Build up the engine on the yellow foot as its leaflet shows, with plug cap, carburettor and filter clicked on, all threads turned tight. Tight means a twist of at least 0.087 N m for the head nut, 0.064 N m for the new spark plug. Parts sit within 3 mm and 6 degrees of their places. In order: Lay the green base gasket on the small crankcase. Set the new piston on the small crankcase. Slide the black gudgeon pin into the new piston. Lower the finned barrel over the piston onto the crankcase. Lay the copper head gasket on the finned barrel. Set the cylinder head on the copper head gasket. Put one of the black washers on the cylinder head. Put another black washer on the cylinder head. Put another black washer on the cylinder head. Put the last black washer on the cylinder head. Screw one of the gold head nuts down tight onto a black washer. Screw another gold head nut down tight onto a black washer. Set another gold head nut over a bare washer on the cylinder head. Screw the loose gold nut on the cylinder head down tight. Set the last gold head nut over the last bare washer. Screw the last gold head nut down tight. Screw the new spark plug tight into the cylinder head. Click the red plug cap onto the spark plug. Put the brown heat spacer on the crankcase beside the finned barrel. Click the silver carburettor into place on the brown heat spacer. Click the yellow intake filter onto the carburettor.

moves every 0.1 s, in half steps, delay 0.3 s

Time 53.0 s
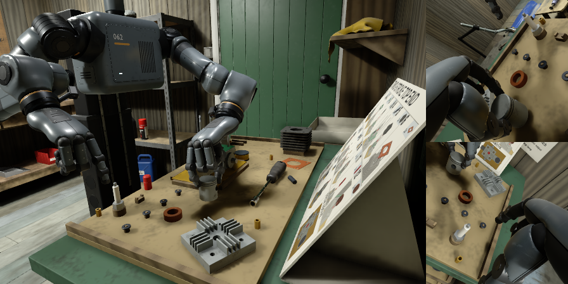C515 R430545369500600500584500445071t517487622i529605624m506544575r487540567e336517429 L491555378502597477571515569020t516480623i526430625m506455564r487458557e500506492

L501508503502494501500
L499510502
L499512502
L500512500
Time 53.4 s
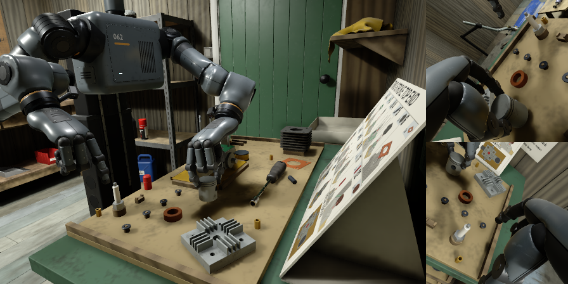C515 R430545369500600500584500445071t517487622i529605624m506544575r487540567e336517429 L492555378501597477568516572020t517480624i526430625m506455564r486457557e501507493

L500510500
L500510500
L500510500
L499510502
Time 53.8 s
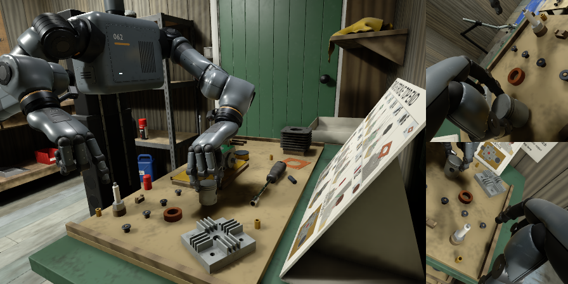C515 R430545369500600500584500445071t517487622i529605624m506544575r487540567e336517429 L491558378502597477567516572021t517480624i526430625m506455564r486457557e500508493

L499508502
hold
hold
L500500500
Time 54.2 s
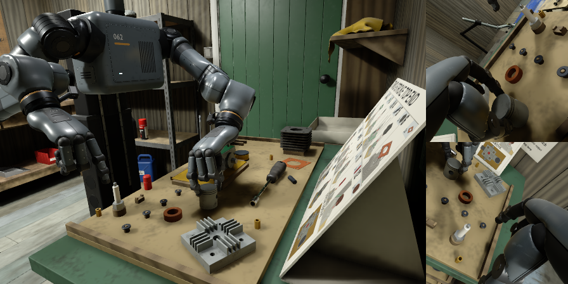C515 R430545369500600500584500445071t517487622i529605624m506544575r487540567e336517429 L491560378502597477567516572021t517480624i526430625m506455564r486457557e499508493

hold
hold
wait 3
Lt501489498i499510498
Lt500498500i500502500
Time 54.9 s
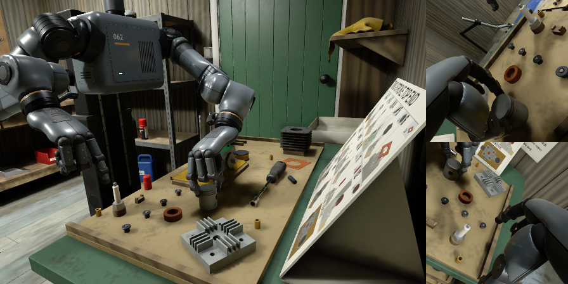C515 R430545369500600500584500445071t517487622i529605624m506544575r487540567e336517429 L491560379502597477567516572021t517480624i526430625m506455564r486457557e499508493

Lt500501500i500499500
Lt500502500i500499500
Lt500502500i500499500
Lt500502500i500498500
Lt501505500i501494500m500501503r500501503
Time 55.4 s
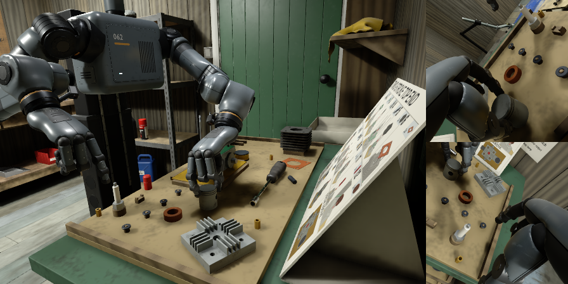C515 R430545369500600500584500445071t517487622i529605624m506544575r487540567e336517429 L491560379502597477567516572024t517482624i526428625m506455564r486457557e499508493

Lt500503500m500501507r500502506
Lm500501507r500502507
Lm500500506r500501506
L500498500m500500504r500501504
L500492500m500500503
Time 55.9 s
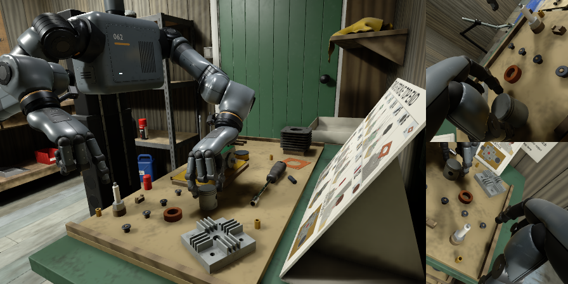C515 R430545369500600500584500445071t517487622i529605624m506544575r487540567e336517429 L491560379502597477567516572030t517486624i526422625m506456569r487459561e499508493

L500484500
L500476500
L500474500
L502478501
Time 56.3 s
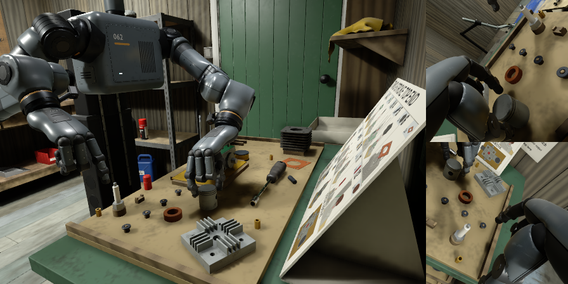C515 R430545369500600500584500445071t517487622i529605624m506544575r487540567e336517429 L491559378502597477567516572030t517486624i526422625m506457574r487460566e499508493

L502486501
hold
hold
hold
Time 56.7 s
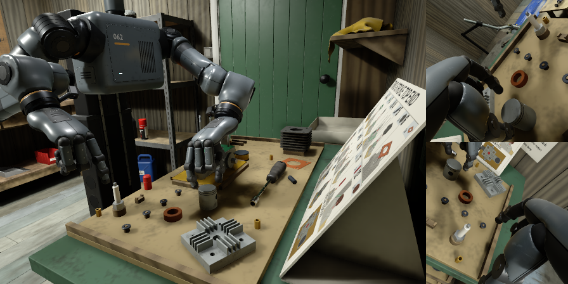C515 R430545369500600500584500445071t517487622i529605624m506544575r487540567e336517429 L491554379502597477567516572030t517486624i526422625m506457574r487460566e501507493

R513500501501490498500t500504501i499491501 L507492514500496500500
R530502503502476496500t500510502i499485502 L518482532502492501500
R553502504500458496500t500510501i499485501 L532468559505488504500
R572504506499442493500t500512500i499487500 L545456580506482505500
R584508508500434491500t500512500i499489500 L553448595506478505500
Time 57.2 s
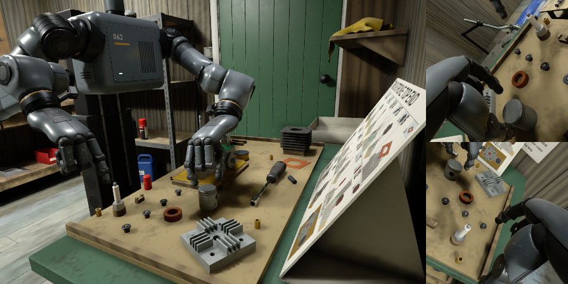C515 R431545369500600500585500447068t517488622i529602624m506544575r487540567e336517428 L492553379502597477566516573030t517486624i526422625m506457574r487460566e502507495

R588510510501430489500t500513500i500495500 L555446600506478505500
R588512510499428488500t500506500i500496500 L554444602508478506500
R588514510497428488500t500504500e580504427 L553446601508478506500
R590514510495428487500t500499500i500499500e594510435 L555444600509478504500
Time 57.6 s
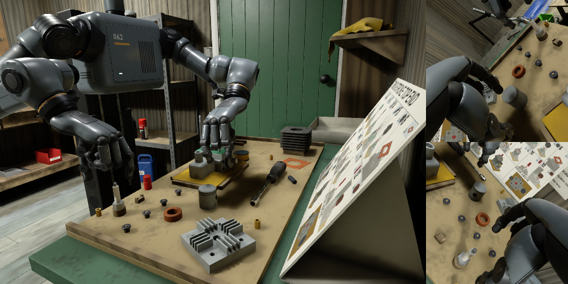C515 R445546370504600501599496484044t517503623i527583625m506544575r487540567e342515414 L501545395502598481556515581030t517486624i526422625m506457574r487460566e510510511

R591514513495426487500t500507500i499492499m500500499r500500499 L555444600509478504500
R587516516493428486500t500501500i500499500m500500499 L555444600509478504500
R586516519493430486500t500504500i500497500 L556446603509478504500
R580516521491432487500t499500500i501504500m500500501 L554444602509478504500
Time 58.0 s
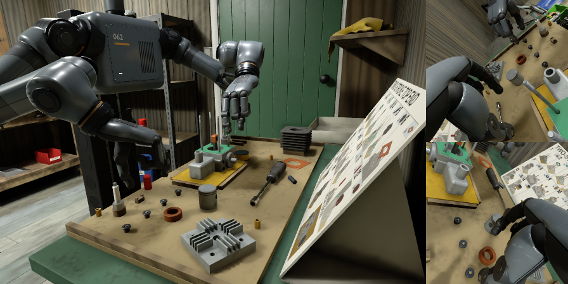C515 R464549372511599503592489537035t517510624i527580625m506544575r487540567e359516397 L512533417502599486541512590030t517486624i526422625m506457574r487460566e516509531

R576514522491436487500 L554444602507478503500
R556510517493452490500t500499500 L555444600507478503500
R537506510494470493500 L555444600509476504500
R515502505495486496500 L553444597510478502500
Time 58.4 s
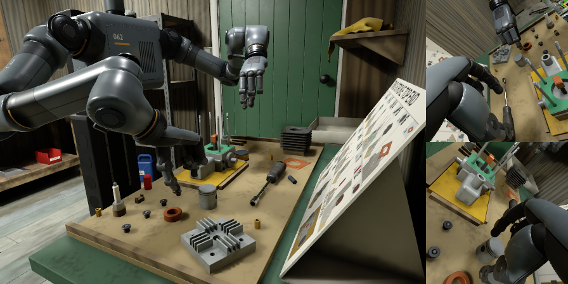C515 R483553376518598506560484579030t517514624i526577625m506544574r487540566e383516388 L524521439501600491525508596030t517486624i526422625m506457574r487460566e518503549

R504500502 L547448590508480502500
L536460569506484501500
L526474545504490502500
L514488522
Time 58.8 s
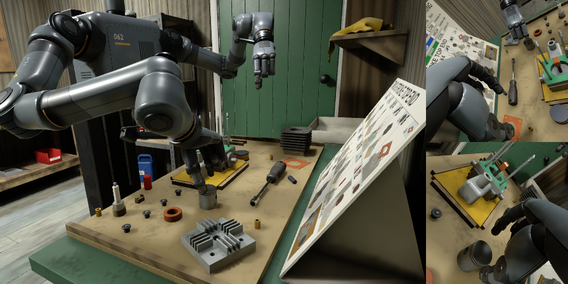C515 R492555378522597507537485592032t517513624i527580625m506544575r487540566e396515386 L536509460501600497509503600030t517486624i526422625m506457574r487460566e516495565

hold
hold
hold
R499510502
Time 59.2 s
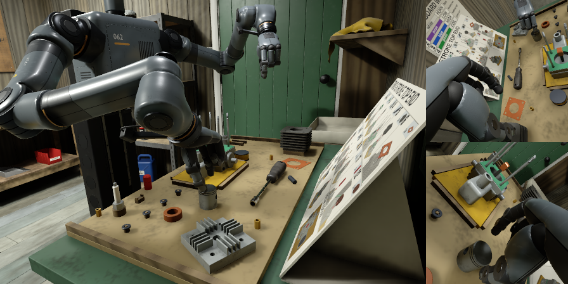C515 R492555378522597507537485592032t517513624i527580625m506544575r487540566e396515386 L542503471500600499501501600030t517486624i526422625m506457574r487460566e514491572

R499522502
R497528501502500501500
R498524499
hold
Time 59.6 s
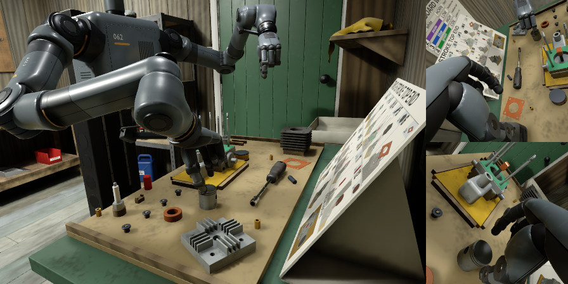C515 R492556378522597507537485592032t517513624i527580625m506544575r487540566e396516387 L542503471500600500501500600030t517486624i526422625m506457574r487460566e515491572

R500504500
hold
Rt500505500i500495500
hold
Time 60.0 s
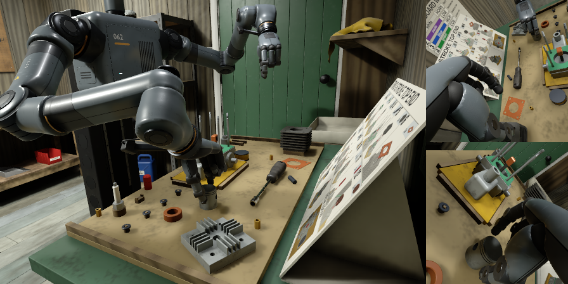C515 R491560378521597508537485592032t517513624i527580625m506544575r487540566e396517388 L542503471500600500501500600030t517486624i526422625m506457574r487460566e515491572

Rt500505500i500495500
Rt500504500i500496500
Rt500504500i500496500
Rt500504500i500496500
Rt500502500i500498500m500500499
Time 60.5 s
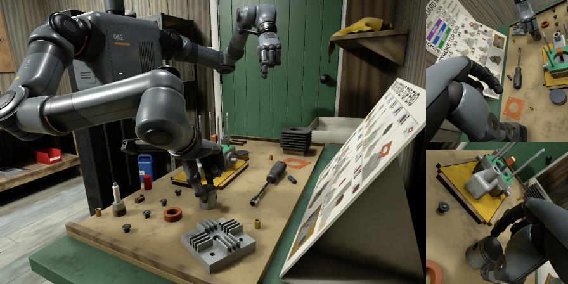C515 R491560378521597508537485592026t517517624i526575625m506544575r487540566e396517388 L542503471500600500501500600030t517486624i526422625m506457574r487460566e515491572

Rt501508499i500493499m500500497r500500498
Rt501514497i499487497r500500497
Rt501515497i499486497m500500497r500500497
Rt502517497i499484496m500500497r500500497
Rm500500497r500500497
Rm500500497r500500497
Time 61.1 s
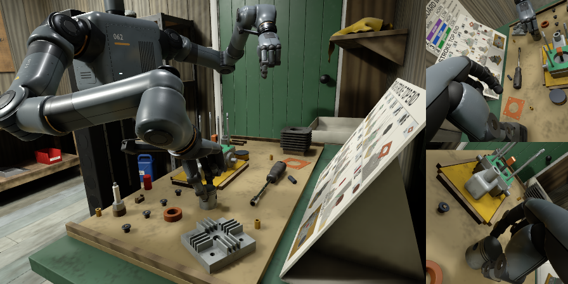C515 R491560378521597508537485592021t517520624i526572625m506544573r487540564e396517388 L542503471500600500501500600030t517486624i526422625m506457574r487460566e515491572

Rm500500497r500500497
hold
R500496500m500500497r500501498
R501490503
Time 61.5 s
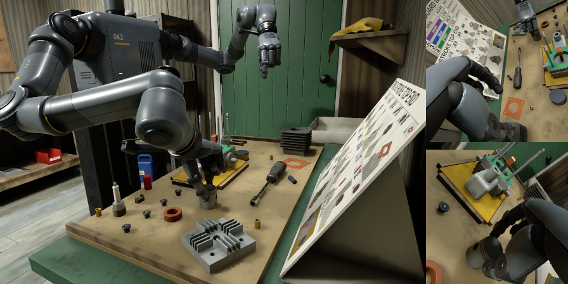C515 R491560378521597508537485592020t516521624i526571625m506544569r487540560e396517388 L542503471500600500501500600030t517486624i526422625m506457574r487460566e515491572

R501478512
R503462528500502500500m500501498r500501499
R504444548500504500500
R505430566500506500500
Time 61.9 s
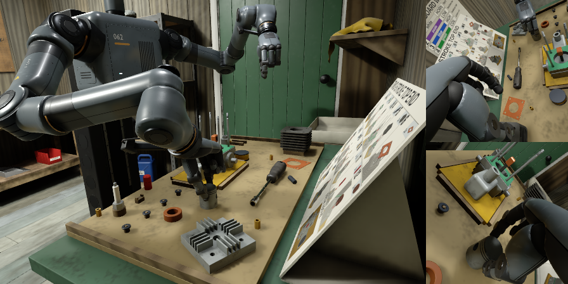C515 R492559379521597508537485592020t516521624i526571625m506544565r487541558e396516387 L542503471500600500501500600030t517486624i526422625m506457574r487460566e515491572

R505420575500510500500
R504414577500512500500
R503410576502512501500
R502408573502512501500
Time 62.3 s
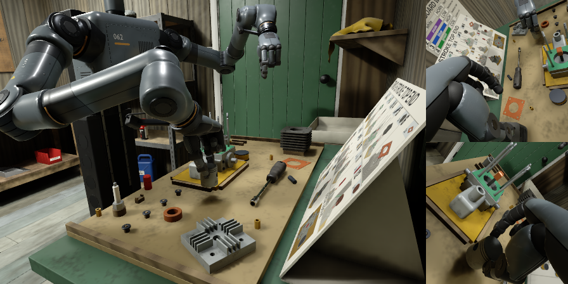C515 R493548388522597506539485591020t516521624i526571625m506545564r487542557e393516387 L542503471500600500501500600030t517486624i526422625m506457574r487460566e515491572

R503408574500512500500
R504410577500512500500
R506424582503510499500
R508444587503510499500
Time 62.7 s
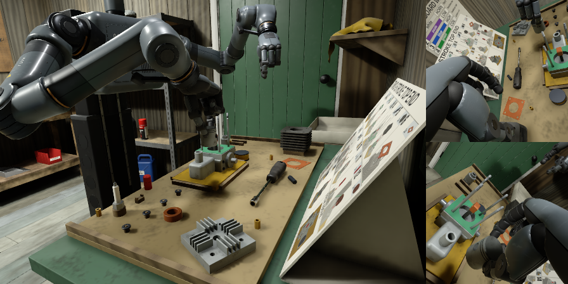C515 R493529404522598504548486587020t516521624i526571625m506545564r487542557e392515386 L542503471500600500501500600030t517486624i526422625m506457574r487460566e515491572

R511482582500512500500t504516497r500501499
R513524568500512500500
R512548545503510499500
R509548524501506498500
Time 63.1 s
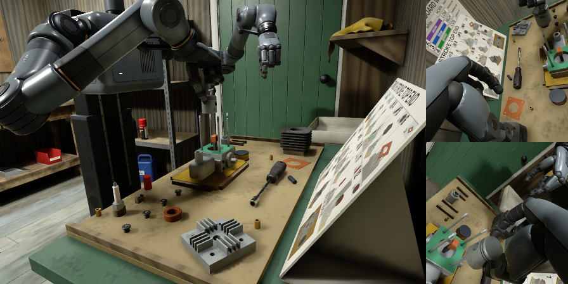C515 R495513424522597502556485582020t516521624i526571625m506545564r487542557e399513385 L542503471500600500501500600030t517486624i526422625m506457574r487460566e515491572

R504534511
hold
R500502500
hold
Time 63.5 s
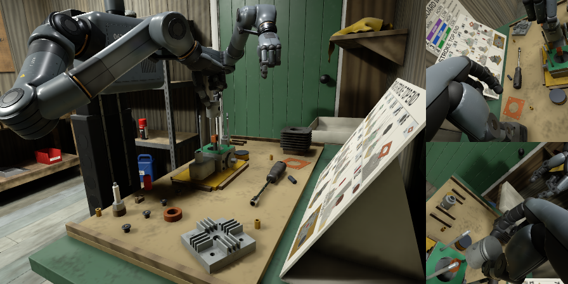C515 R498521432522597501561485578021t517521624i526571625m506545564r486543556e398516387 L542503471500600500501500600030t517486624i526422625m506457574r487460566e515491572

hold
R498502499
R498504499
R498506499498498499500
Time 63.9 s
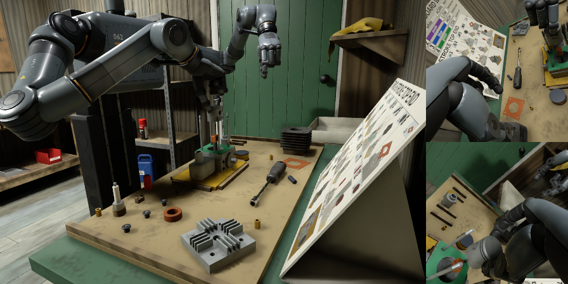C515 R498523433523597501561485578021t517521624i526571625m506545564r486543556e398517388 L542503471500600500501500600030t517486624i526422625m506457574r487460566e515491572

R500508500
R500510500
R500512500
R500512500
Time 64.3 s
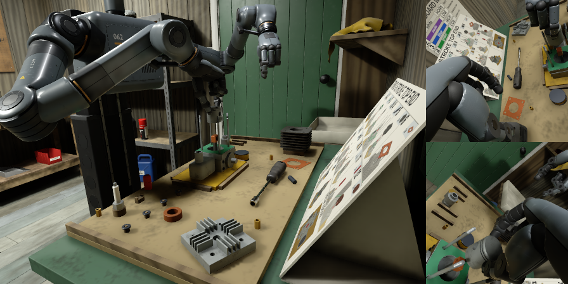C515 R498524432523597500560486579021t517521624i526571625m506545564r486543556e397517388 L542503471500600500501500600030t517486624i526422625m506457574r487460566e515491572

R499510502
R499510502
R500510500
R498510499
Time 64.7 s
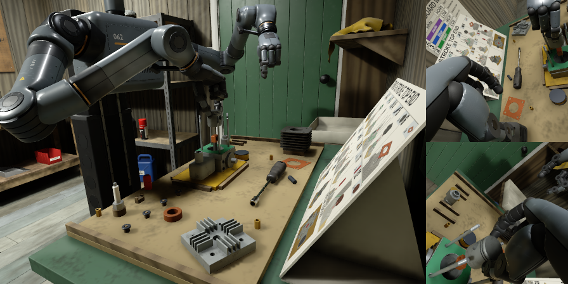C515 R498527432523597500560486579021t517521624i526571625m506545564r486543556e396518389 L542503471500600500501500600030t517486624i526422625m506457574r487460566e515491572

R498510499
R500510500
R500510500
R499512502
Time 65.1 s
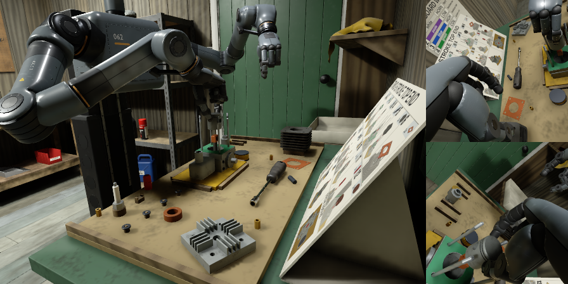C515 R498529432523597500560486579021t517521624i526571625m506545564r486543556e396519389 L542503471500600500501500600030t517486624i526422625m506457574r487460566e515491572

R499512502
R500510500
R500510500
R500510500
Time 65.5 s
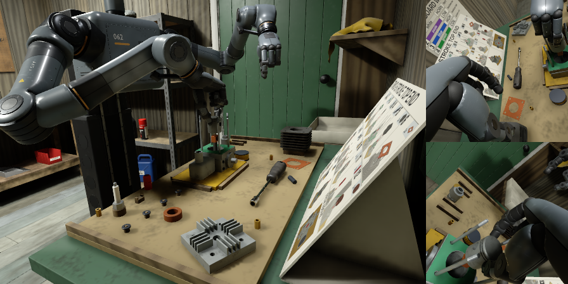C515 R498532432523597500560486579021t517521624i526571625m506545564r486543556e394519390 L542503471500600500501500600030t517486624i526422625m506457574r487460566e515491572

R500510500
R498512499
R498512499
R500510500
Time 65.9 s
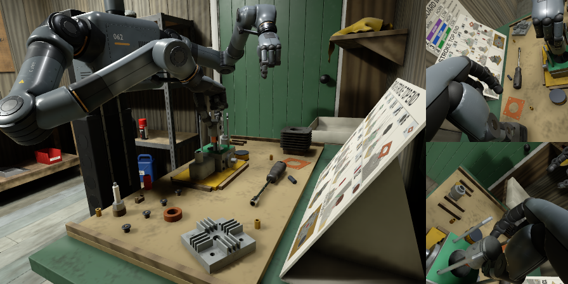C515 R498534432523597500560486579021t517521624i526571625m506545564r486543556e394520390 L542503471500600500501500600030t517486624i526422625m506457574r487460566e515491572

R500510500
R499510502
R500510500
R500510500
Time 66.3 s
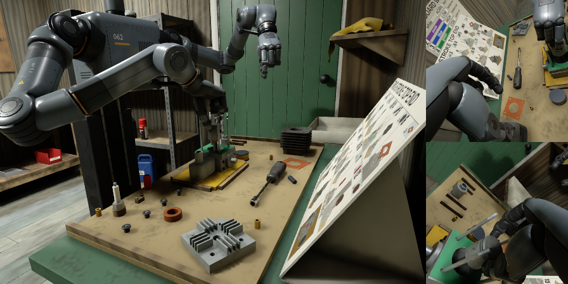C515 R498536432523597500560486579021t517521624i526571625m506545564r486543556e393520391 L542503471500600500501500600030t517486624i526422625m506457574r487460566e515491572

R500512500
R500512500e498508508
R500510500
R498510499
